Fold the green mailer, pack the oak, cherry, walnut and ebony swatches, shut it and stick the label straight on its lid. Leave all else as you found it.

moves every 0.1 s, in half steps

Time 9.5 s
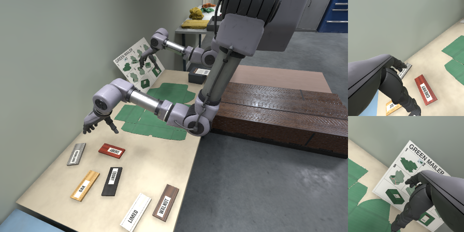C544 R448636508500600500406500533096t515488623i526605624m505606625r484606622l460602603e540605463 L412637373500600500594500467096t515512623i526395624m505394625r484394622l460398603e511608350

hold
R523496506499494501500t500503501i500497501m500496500r500496500l501497501 L507496482500498500500t500497501i500503501m500504500r500504500l501503501
R557490514496484501500t500507501i499493501m500493500r501493500l501495503 L516492451500494503500t500493501i499507501m500507500r501507500l501505503
R589482510496472501500t500510501i499490501m500490500r501490500l501493503 L531484424500492503500t500490501i499510501m500510500r501510500l501507503
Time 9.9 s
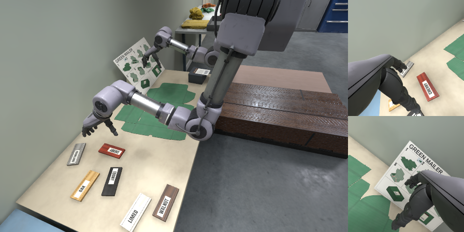C544 R455635509499600498403500526092t515493624i525599626m505601625r484601622l461598605e545607466 L414636367499600500595501470092t515507624i525401626m505399625r484399622l461402605e513609345

R606472499499462501500t500511500i499490500m500490500r501490500l501494503 L544476411500494503500t500489500i499510500m500511500r501510500l501506503
R609462482500452500500t500510500i499491500m500489500r501490500l501495502 L554464415500496503500t500490500i499509500m500511500r501510500l501505502
R607458466500446500500t500510500i499490500m500489500r501490500l501494502 L564456428499500501500t500490500i499510500m500511500r501510500l501506502
R596460458501448499500t500511500i499490500m500489500r501489500l502492502 L568454452500504497500t500490500i499510500m500510500r501511500l502508502
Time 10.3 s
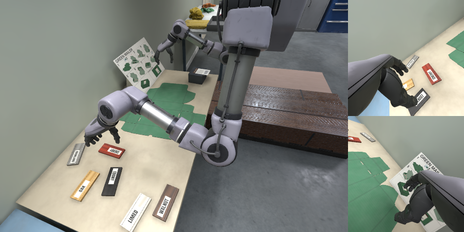C544 R477627505499600499400499492065t515506624i524587626m505587625r486587622l463590608e567610478 L426628350497600499596503471066t515494624i524413626m505413625r486413622l463410608e522603319

R582466455503452497500t500511500i499490500m500489500r501489500l502491501 L568458472500508494500t500489500i499510500m500510500r501511500l502509501
R554476466500466497500t500511500i499490500m500489500r501489500l502490501 L548470489501508496500t500489500i499510500m500511500r501511500l502510501
R525488483t500510500i499490500m500489500r501490500l502491500 L524486499t500490500i499511500m500511500r501511500l502509500
Rt500509500i499489500m500489500r501490500l502490500 Lt500491500i499511500m500511500r501511500l502510500
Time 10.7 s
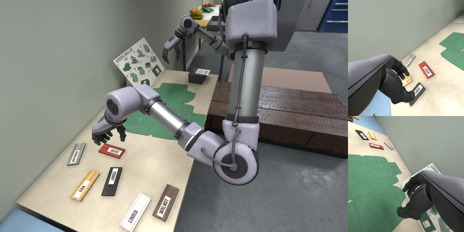C544 R487623499500600500404500473038t515519624i523574626m505573625r487573622l466577609e578608484 L434623348499600500594501467039t515481624i523427626m505427625r487427622l466423609e527593301

Rt500509500i499489500m500490500r501489500l502490500 Lt500491500i499511500m500511500r501511500l502510500
R500500500500500500500t500510500i499489500m500489500r501489500l502490500 L499500499t500490500i499511500m500511500r501510500l502510500
Rt500510500m500495500r500495500l502490500 Lt500490500i499507500m500505500r500505500l502510500
Rt500504500i500495500m500495500r500495500l501495500 Lt500496500i500505500m500505500r500505500l501505500
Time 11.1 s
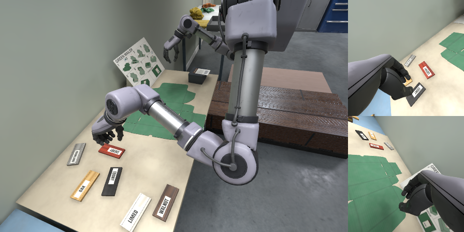C544 R487623499500600500404500473016t515531625i522561626m505562626r488563622l468565609e578608484 L434623348500600500595500467016t515469625i522439626m505438625r488438622l468435609e527593301

Rt500504500l501495500 Lt500496500l501505500
R499502501t500504499i500496499 L500502500t500498499i500503499m500501499r500502500
R500510500t500501500i500499500e499510501 L500510500t500499500i500500499m500501500l500501500e497512500
R500526500t500501500e499526501 L500526500t500499500m500499500l500501500e497526500
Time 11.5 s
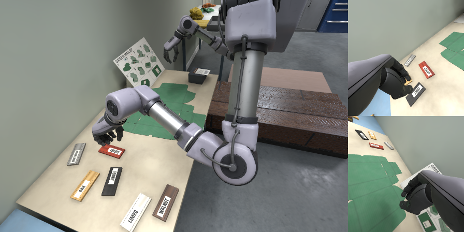C544 R487624499500600500404500473010t515534624i521559626m505560626r488560622l469561609e578609484 L434624348500600500595500467012t515467624i522441625m505440625r488440622l469438609e527594301

R500542500i500501500e500540500 L500542500t500499500i500499500m500501500e499542501
R500552500e503546497 L500552500e501550507
R500554500e501546496 L500554500e501550507
R500548500e501544499 L500548500e500546503
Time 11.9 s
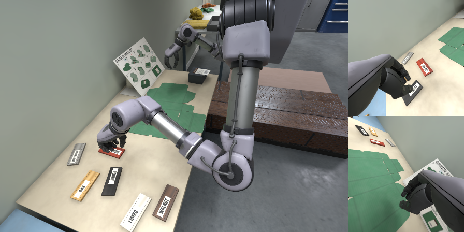C544 R487635499500600500404500473010t515534624i522559625m505560626r488560622l469561609e579618484 L434635348500600500595500467011t515466624i522440625m505441625r488440622l469439609e527604302

R500544500e500544500 L500544500e499544501
R500542500e500542500 L500542500e497542500
R500542500e500542500 L500542500e499542499
R500538500e499542501 L500538500e496540496
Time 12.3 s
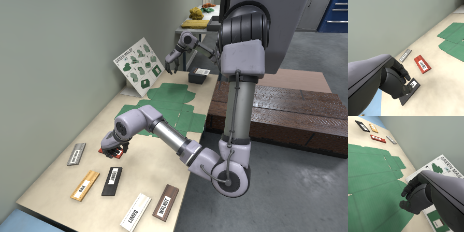C544 R487644499500600500404500473010t515534624i522559625m505560626r488560622l469561609e579627484 L434644348500600500595500467011t515466624i522440625m505441625r488440622l469439609e527613302

R500524500e497536506 L500524500e493530490
R500510500 L500510500
hold
hold
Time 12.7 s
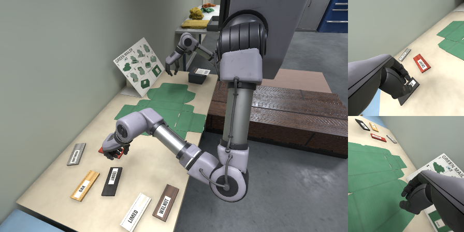C544 R487646499500600500404500473010t515534624i522559625m505560626r488560622l469561609e578632485 L434646348499600500594501467011t515466624i522440625m505441625r488440622l469439609e527617301

hold
hold
R507508487499490501500 L487508530506512500500
R514516472496480504500 L475514562511526500500
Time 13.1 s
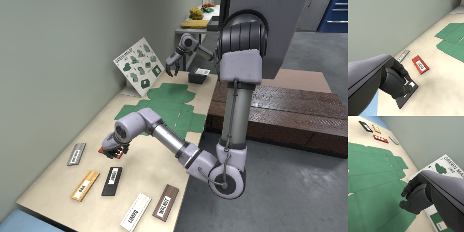C544 R488647497499600499405499468010t515534624i522559625m505560626r488560622l469561609e579632484 L432647352500600503592501462011t515466624i522440625m505441625r488440622l469439609e526619304

R521520465494474506500 L465518589514536503500
R523522460493470507500 L460520599514540506500
R528526452490468510500 L458522605514544508500
R530526451489466511500 L458522607514546508500
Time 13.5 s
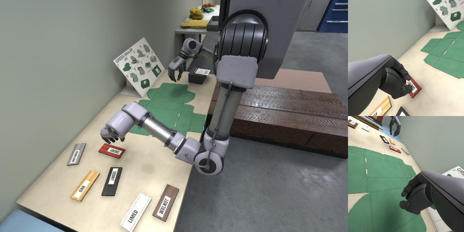C544 R493652488494600493414492449010t515534624i522559625m505560626r488560622l469561609e587631484 L424652373498599513577510437011t515466624i522440625m505441625r488440622l469439609e518629325

R534530446489466511500 L458524607513546510500
R533532445487466513500 L459524609514546511500
R534532446486470514500 L460526605513544513500
R537534446486472514500 L460528607514544514500
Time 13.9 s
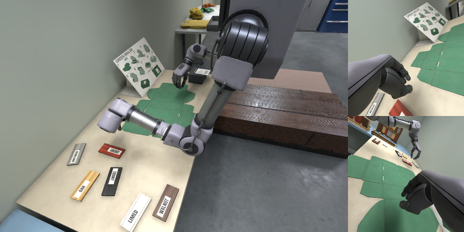C544 R500659476488598483430479432010t515534624i522559625m505560626r488560622l469561609e596629483 L415657396497597523551522417011t515466624i522440625m505441625r488440622l469439609e506630345

R537534449486474514500 L462530606514540514500
R534536449486476514500 L462532606516536516500
R533536456486482514500 L465538598514532514500
R530536462487486513500 L469544591514528514500
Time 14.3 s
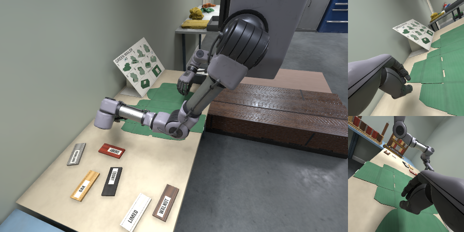C544 R506666466481594472444466425010t515534624i522559625m505560626r488560622l469561609e604628479 L408664419495594535526535410011t515466624i522440625m505441625r488440622l469439609e494624361

R524536470489490511500 L476546572511520511500
R518534476492494508500 L484546549507510510500
R511540486494498506500 L492548523503504506500
R506546494 L499548507
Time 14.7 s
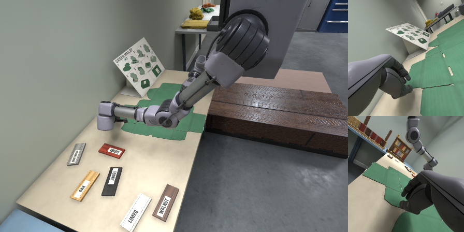C544 R510674462477591466449459425010t515534624i522559625m505560626r488560622l469561609e607627476 L405674428493591540517540410011t515466624i522440625m505441625r488440622l469439609e485617369

R499540499 L499542499
R497530500 L500530497
R500522500 L500522497
R501514501 L500516500
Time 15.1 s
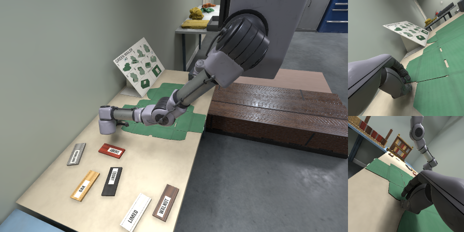C544 R509679462477591466449459425007t516538623i522559625m505560626r488560622l469561609e605628474 L405679428493591540517541410008t516464623i522440625m505441625r488440622l469439609e482614370

hold
R501510499t499495502
Rt498493502 Lt498506502
Rt498491503
R500506497t498489503 L506506500t498508503
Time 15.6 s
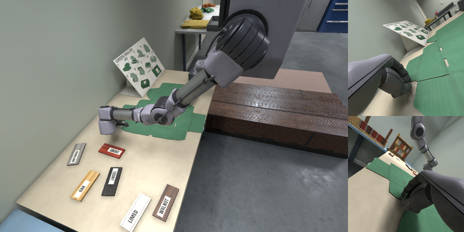C544 R509679462477591466449459425004t516540623i522559625m505560626r488560622l469561609e605628474 L404679428493591540517540410006t516461623i522440625m505441625r488440622l469439609e481614370

R492500497t498488503 L510502501t497509503
R482496496t498487503 L516496504t497509503
R475496497t497487503 L520498506t499509502
R475500497 L518500504
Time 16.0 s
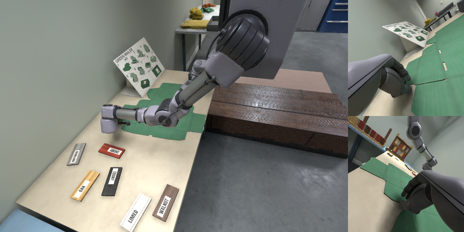C544 R506678462477591466448459425011t516533625i522559625m505560626r488560622l469561609e602630473 L407678429492591540517540410012t513467625i522440625m505441625r488440622l469439609e485617370

R480502500 L514502506t501506501
R483504500t497493501 L513504501
R493504499 L513504493500502500500t502503500
R503504497t497494500 L517506483500504500500t502502500
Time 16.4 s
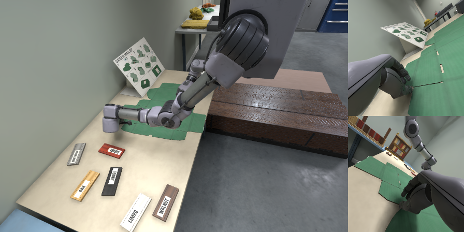C544 R503678461477591466448459425012t515532625i522559625m505560626r488560622l469561609e599631472 L409678429492591540516541410013t514468625i522440625m505441625r488440622l469439609e487619370

R510506496t497495500 L518504473499504499500
R510504496 L521504470499506499500t501502500
R511504494t500496501 L523504469500506500500
R513504493 L527504465500508500500t501501500
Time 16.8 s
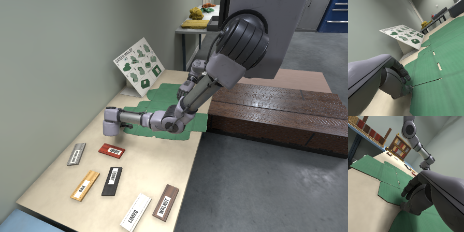C544 R504678461477591466449459425013t512532625i522559625m505560626r488560622l469561609e600631471 L413678424494592540512540409012t515468624i522440625m505441625r488440622l469439609e491622366

R516504493t502497501 L530502459500510500500t501501501
R514504492 L530502456500514497500
R514504492t502498501 L531502455500516497500
R513504490t503498501 L531502452500518500500t500501500
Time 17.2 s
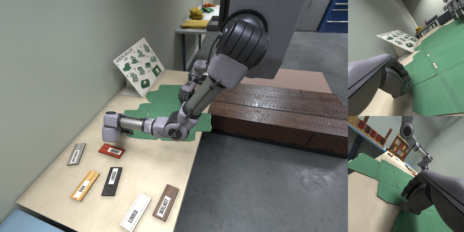C544 R507678459477591466449459425012t513532625i522559625m505560626r488560622l469561609e602630470 L419678415498592540503540409011t516467625i522440625m505441625r488440622l469439609e493624359

R513504490t503498500 L535502451500516500500
R510504490t503498500 L537502449499514499500
R508502492 L537502446499512499500
R507502490 L538502445501510499500
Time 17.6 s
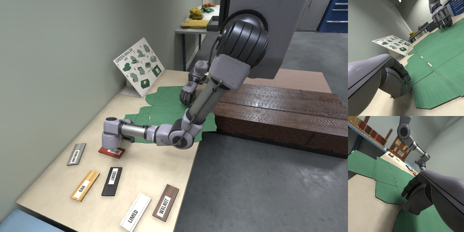C544 R508678458477591466449459425011t516533624i522559625m505560626r488560622l469561609e604630468 L426678404502592540494540408011t515466624i522440625m505441625r488440622l469439609e497626350

R504502490 L540502441
R501502490t500499501 L541502439
R499502493 L544502439
R496502493 L545502438
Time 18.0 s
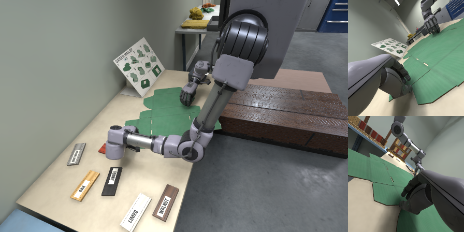C544 R508678456477591466449459425011t516533625i522559625m505560626r488560622l469561609e604630466 L435678392503592540493540409011t515466624i522440625m505441625r488440622l469439609e505628338

R492504492 L545502438
R486504492t499500500 L545502438
R482502493 L545502438
R477502494 L548502438t500501500
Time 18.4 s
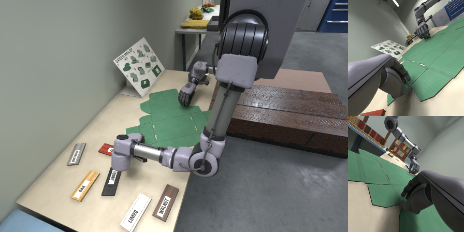C544 R505678455477591466448459425010t516534625i522559625m505560626r488560622l469561609e601631464 L445679379503592540493540409011t515466624i522440625m505441625r488440622l469439609e514627323

R470502496 L551500438t500501501
R465502496 L554500441500500500500
R456502499 L555502445
R451502499t498498500 L555502448
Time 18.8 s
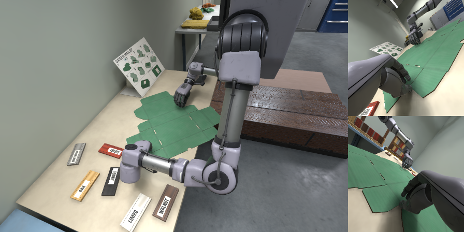C544 R498678454477591466448459425010t516534625i522559625m505560626r488560622l469561609e594633461 L456678367503592540493540409010t514466625i522440625m505441625r488440622l469439609e522621307

R441502500 L558502453
R431502501 L561502459t501501500
R428502504 L555502470
R426502506 L551502480
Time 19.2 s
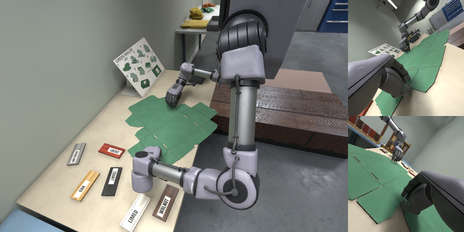C544 R484679455477591466449459425010t515534624i522559625m505560626r488560622l469561609e580636460 L468678359503592540493540409010t515466625i522440625m505441625r488440622l469439609e530612294

R429500506 L542502492
R431500507 L540502497t501501500
R435500506 L534502503
R439502507 L528500508
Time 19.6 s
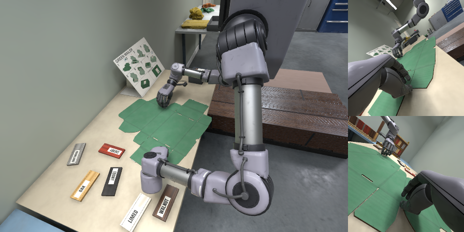C544 R470678456478591466448459425010t515534624i522559625m505560626r488560622l469561609e565635461 L475679359503592540493540409010t515466624i522440625m505441625r488440622l469439609e534607290

R441502506 L527500513
R443500506 L524500516
R448500504 L521502516t500501500
R451500504t499498501 L520502517
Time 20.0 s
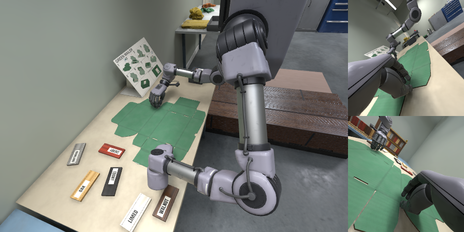C544 R458678457477591466449459425010t515534624i522559625m505560626r488560622l469561609e553633462 L480679362503592540493540409010t516466624i522440625m505441625r488440622l469439609e538607290

R458502503 L517500517t499501500
R460502503 L517500517
R462502501 L514500517
R466502500 L513502516
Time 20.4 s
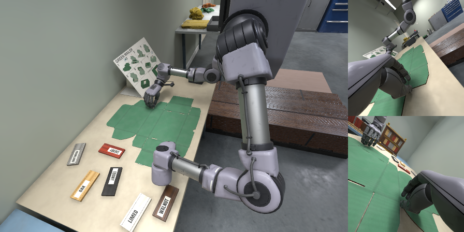C544 R450678458477591466448459425010t515535625i522559625m505560626r488560622l469561609e544631464 L483678366503592540493540409011t515466624i522440625m505441625r488440622l469439609e542609291

R480502500 L507502510
Lt501500500
hold
hold
R492502500 L506500506
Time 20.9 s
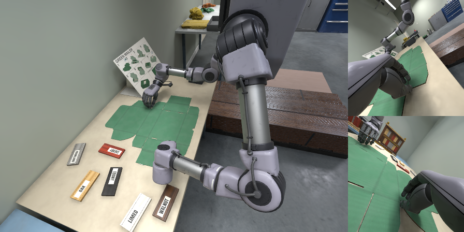C544 R448678458477591466448459425010t515535625i522559625m505560626r488560622l469561609e542630464 L484679366503592540493540409010t515466624i522440625m505441625r488440622l469439609e543609292

R483502500t499497500 L510500510
Lt500500501
R496500501
R499498510 L503498494
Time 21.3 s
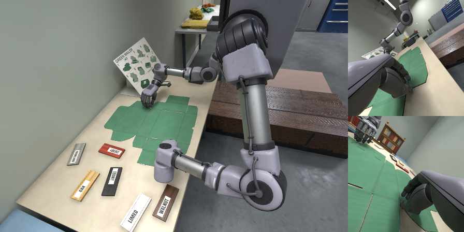C544 R446678458477591466448459425010t515534624i522559625m505560626r488560622l469561609e539629465 L485678368503592540493540409010t515465625i522440625m505441625r488440622l469439609e544610293

R499492521 L506492492
R499476524 L506474489
R500462520t501501500 L504462490t500500499
R500470511t501502500 L504472493
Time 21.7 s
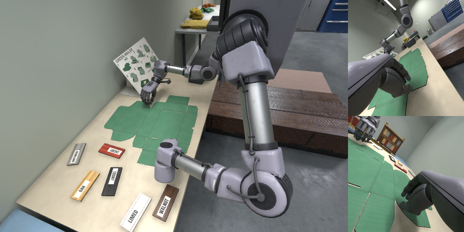C544 R446674462477591466448459425012t514532625i522559625m505560626r488560622l469561609e540628468 L486674366503592540493540409010t515466625i522440625m505441625r488440622l469439609e542603287

L501488499
hold
L500500500
R499496499 L500498500
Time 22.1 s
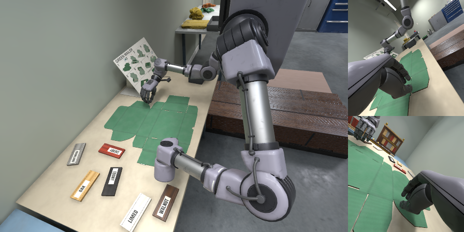C544 R446673463477591466448459425010t515534624i522559625m505560626r488560622l469561609e540629468 L487672365503592540493540409010t515466624i522440625m505441625r488440622l469439609e541601285

R500480500 L500482500
R500464500 L500464500
R499454499 L499454499
R500458497 L500456500
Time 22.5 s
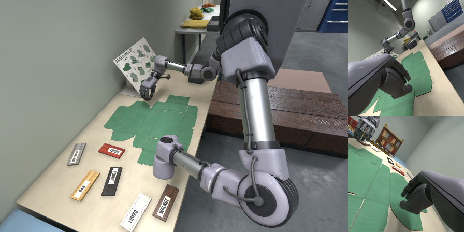C544 R446666463477591466448459425010t515534624i522559625m505560626r488560622l469561609e540629467 L486666365503592540493540409010t515466624i522440625m505441625r488440622l469439609e536594280

R500472500 L501472501
L501490501
hold
hold
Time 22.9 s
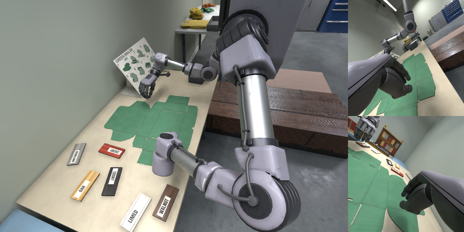C544 R446663463477591466448459425010t515534624i522559625m505560626r488560622l469561609e540629467 L487663366503592540493540409010t515466624i522440625m505441625r488440622l469439609e533588277

R500500500 B499500500
B491503504
B476507510
B461510516
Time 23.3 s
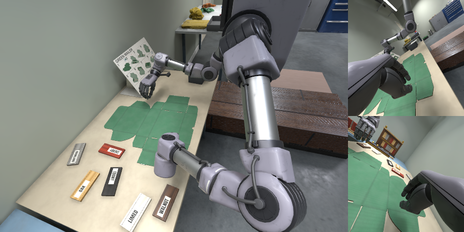C544 R447662460477591466450459424010t515534624i522559625m505560626r488560622l469561609e543629465 L489662363502591540494540409010t515466624i522440625m505441625r488440622l469439609e538588274

B452512520
B451513521
B460511517
B475507511
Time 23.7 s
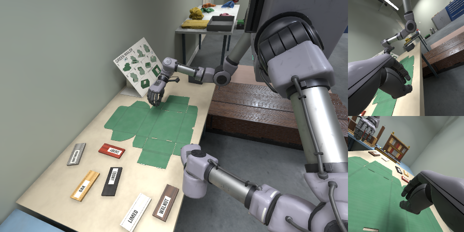C544 R463663441480591464454459421010t515534624i522559625m505560626r488560622l469561609e556629452 L510663347500592540499540408010t515466624i522440625m505441625r488440622l469439609e561588262

Lm500499500
hold
hold
hold
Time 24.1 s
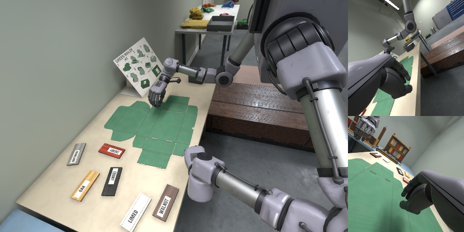C544 R463662440479591465454459421010t515534624i522559625m505560626r488560622l469561609e557629451 L511663346500592540500540408011t515466624i522440625m505440625r488440622l469439609e564588261

hold
hold
hold
Lt500501501i500499501m500501500
